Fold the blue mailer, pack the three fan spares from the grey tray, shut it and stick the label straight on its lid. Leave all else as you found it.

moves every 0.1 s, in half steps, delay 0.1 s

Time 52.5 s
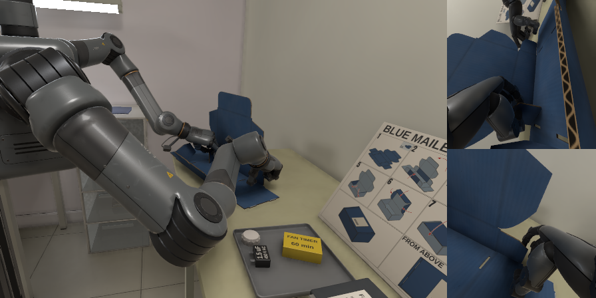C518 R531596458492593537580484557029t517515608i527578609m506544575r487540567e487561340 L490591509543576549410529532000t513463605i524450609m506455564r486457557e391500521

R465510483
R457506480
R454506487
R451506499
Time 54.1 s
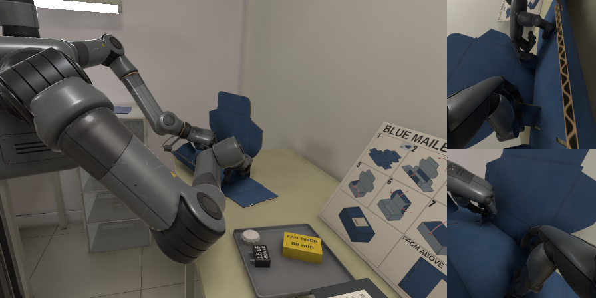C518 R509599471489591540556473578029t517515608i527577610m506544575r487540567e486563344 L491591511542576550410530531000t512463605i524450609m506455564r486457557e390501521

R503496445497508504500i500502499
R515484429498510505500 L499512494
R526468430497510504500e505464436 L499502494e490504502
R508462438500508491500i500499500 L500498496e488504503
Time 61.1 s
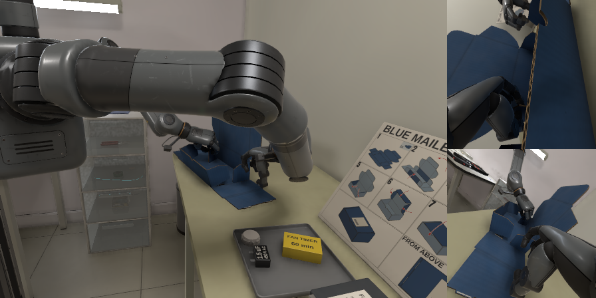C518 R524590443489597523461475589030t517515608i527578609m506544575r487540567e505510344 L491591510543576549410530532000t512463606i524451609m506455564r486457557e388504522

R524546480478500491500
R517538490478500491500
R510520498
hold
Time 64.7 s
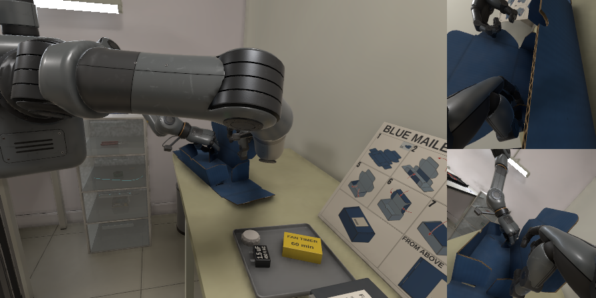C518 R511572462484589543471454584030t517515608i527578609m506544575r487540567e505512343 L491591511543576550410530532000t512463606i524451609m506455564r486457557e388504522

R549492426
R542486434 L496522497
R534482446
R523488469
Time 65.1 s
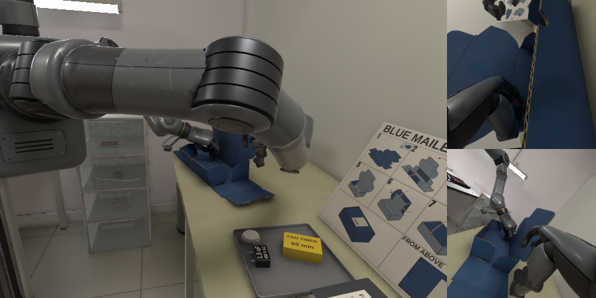C518 R521569444484588544471453583030t517515608i527578609m506544575r487540567e501509332 L491591511543576550410530532000t512463606i524451609m506455564r486457557e388504522

hold
hold
hold
hold
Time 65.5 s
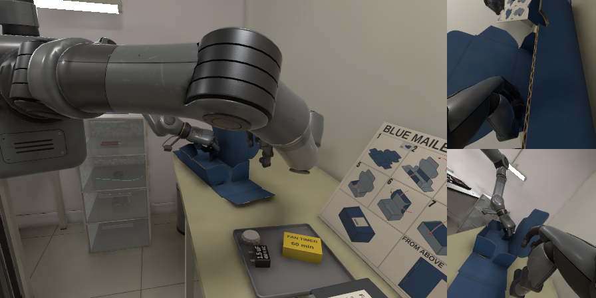C518 R524567440484589544471453583030t517515608i527578609m506544575r487540567e500507329 L491591511543576550410530532000t512463606i524451609m506455564r486457557e388504522

R506536495490500498500e503494512
R508570489479500492500e508496523
R509582487473500491500
R511582486474500492500
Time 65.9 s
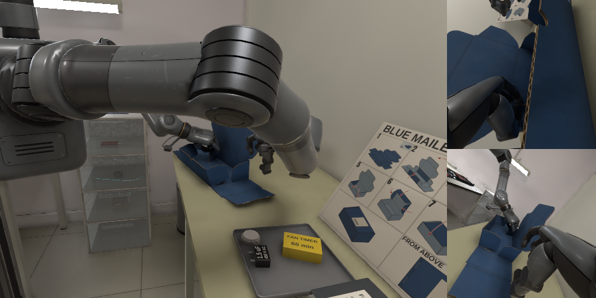C518 R524575439486592537469461587030t517515608i527578609m506544575r487540567e501507332 L491591511543576550410530532000t512463606i524451609m506455564r486457557e387504522

R509582487476500491500
R508576489479500492500
R507568492484500494500
R505562497491500495500
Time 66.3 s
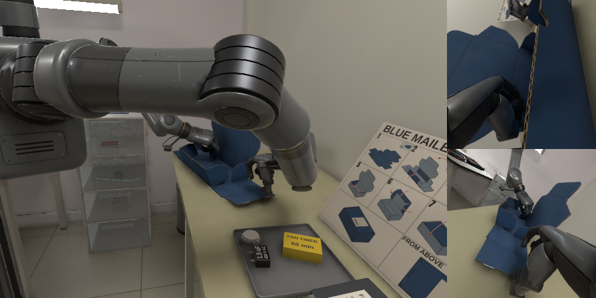C518 R526592435492598520467479592030t517515608i527578609m506544575r487540567e503509338 L491592511543576550410530532000t512463606i524451609m506455564r486457557e387504522

R502548504
R496534511498500501500
R492512520
R484502527
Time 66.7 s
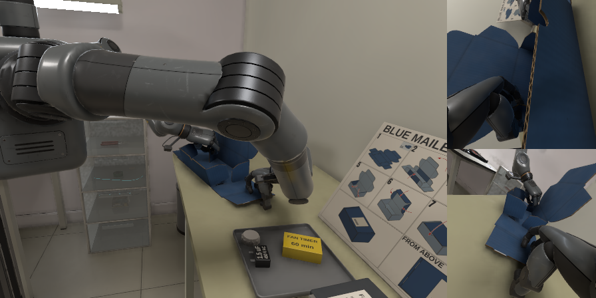C518 R526602435494599516467483593030t517515608i527578609m506544575r487540567e505513341 L491591511543576550410530532000t512463606i524451609m506455564r486457557e388504522

R483492535
R483480535
R481474535
R483476535
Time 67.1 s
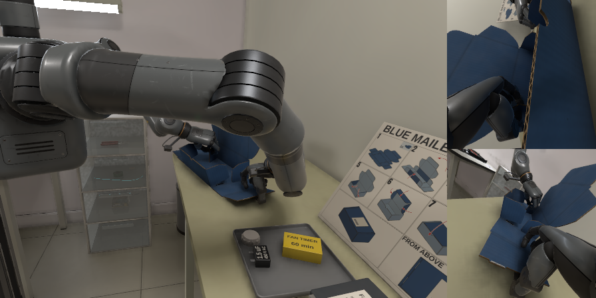C518 R522600441493599515467483593030t517515608i527578609m506544575r487540567e505512344 L491592511543576550410530532000t512463606i524451609m506455564r486457557e388504522

R491486522
Rt501501500
Rt501502500
R501502506
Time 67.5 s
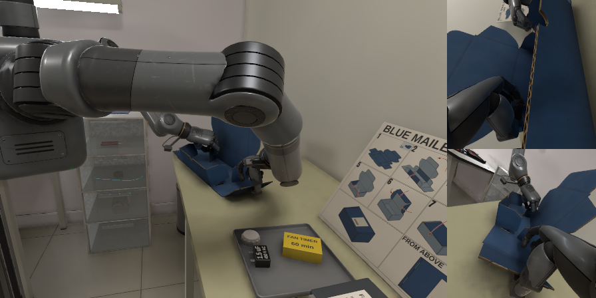C518 R520596445494599515467483593030t517514608i527578609m506544575r487540567e506510346 L491591511543576550410530532000t512463606i524451609m506455564r486457557e388504522

R499502507t501501500i500497500
R496502511t500500499i500495500
R494504512t500500499
R496504511500500500500t500500499i500495500
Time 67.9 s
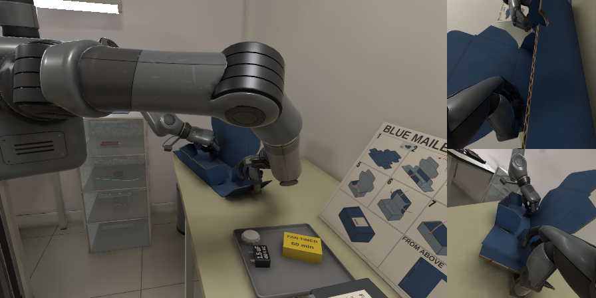C518 R520596446493599516467483593028t517514608i526574609m506544575r487540567e506510346 L491591511543576550410530532000t512463606i524451609m506455564r486457557e388504522

Rt500500501i500495500
Ri499495500
Ri499495500
Ri499495500
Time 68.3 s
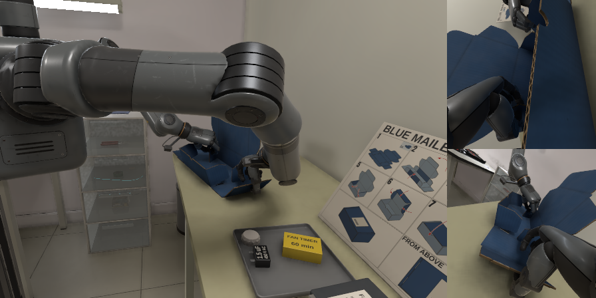C518 R520596446494599516467483593026t517514609i526568609m506544575r487540567e506510347 L491591511543576550410530532000t512463606i524451609m506455564r486457557e388504522

Ri499495500
Ri499495500
Ri499495500
Ri499495500
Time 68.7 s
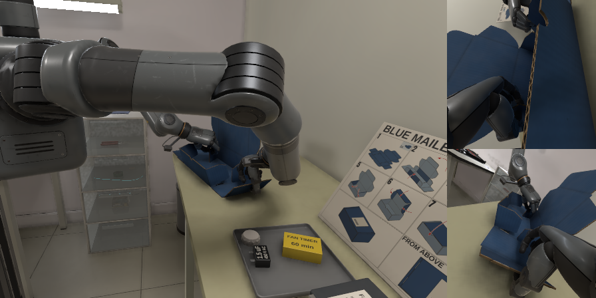C518 R520596446494599516467483593023t517514609i525562609m506544575r487540567e506510347 L491591511543576550410530532000t512463606i524451609m506455564r486457557e388504522

Ri499495500
Ri499495500
Ri499495500
Ri499495500
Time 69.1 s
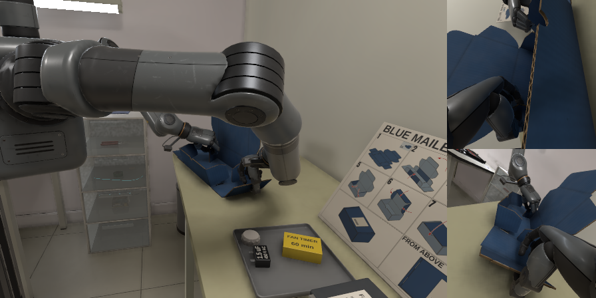C518 R520596446494599516467483593020t517514609i525556609m506544575r487540567e506510347 L491591511543576550410530532000t512463606i524451609m506455564r486457557e388504522

Ri500497500
Rt500503500i500499499m500500499r500500499
Rt501505499i500498497m500500497r500500497
Rt501508499i500496497
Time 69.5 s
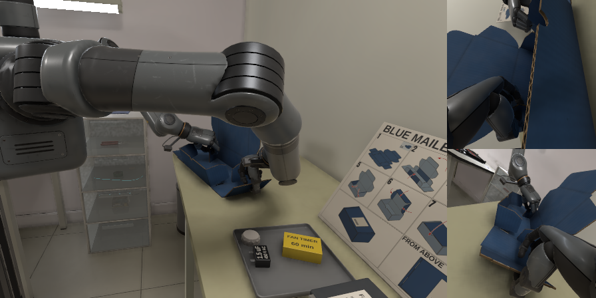C518 R520596446494599516467483593017t517515609i524552608m506544575r487540567e506510347 L491591511543576550410530532000t512463606i524451609m506455564r486457557e388504522

Rm500500497r500500497
Rt500507498i499495499m500500497r500500497
R502502504t500506497i499495499m500500497r500500497
Rt500506498i500495499m500500497r500500497
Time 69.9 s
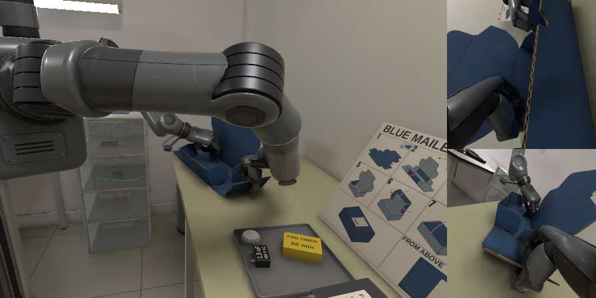C518 R519596446494599516467483593007t518522608i524547606m506544571r487540563e506510347 L491592511543576550410530532000t512463606i524451609m506455564r486457557e388504522

R500496504t500506498i499495498m500500497r500500497
R501488506t500506499m500500497
R499480507m500500497r500501497
R499476507m500500497
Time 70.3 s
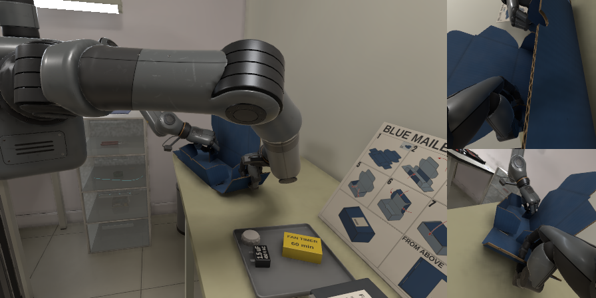C518 R519594447494599516467483593001t518527607i524545606m506544567r487540559e506509347 L491592511543576550410530532000t512463606i524451609m506455564r486457557e388504522

R500474509i499495496m500500497
R499470512m500501498r500501499
R497468512r500501499 L498522496
R494466516
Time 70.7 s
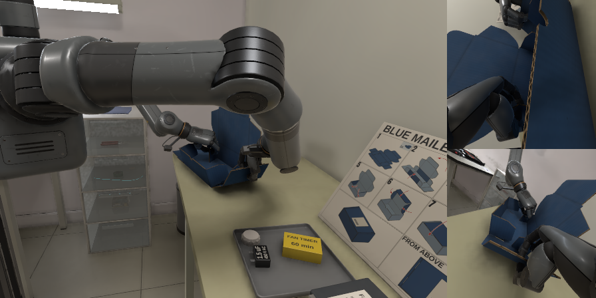C518 R518588448494599516467483593000t518528608i524546607m506545564r487542557e505506347 L491591511543576550410530532000t512463606i524451609m506455564r486457557e387504522

R492468520
R491468524
R491472527
R487476528
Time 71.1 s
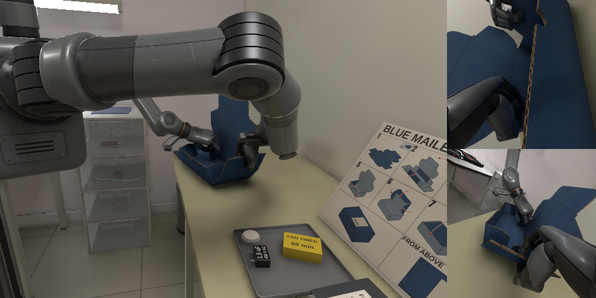C518 R516581453494599516467483593000t518528608i524545606m506545564r486543557e505501348 L491591511543576550410530532000t512463606i524451609m506455564r486457557e387504522

R486480531
R484484532r500500499
R486488531t501504497i500497498
R487494528
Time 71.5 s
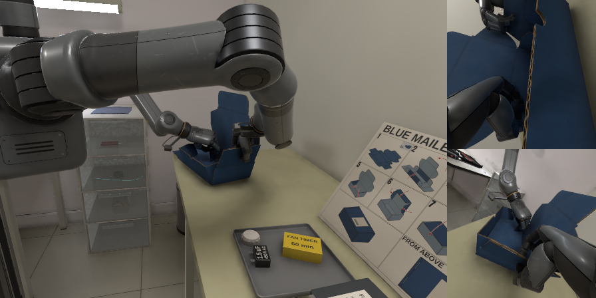C518 R512577459494599515467483593000t517527608i524543605m506545564r486543557e505499352 L491591511543576550410530532000t512463606i524451609m506455564r486457557e388504522

R491498522
hold
Ri500498500
R495504513 L496524495
